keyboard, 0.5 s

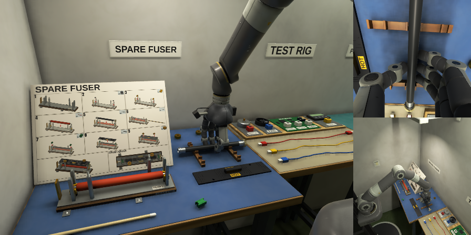R 162 410 699, 0 100 0, -27 0 96, 15, tips 0 -20 175, 30 18 178, 0 18 178, -30 18 178. Camera 440, 1 39 92, 100 -3 0

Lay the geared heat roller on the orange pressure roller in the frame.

> r58 x15
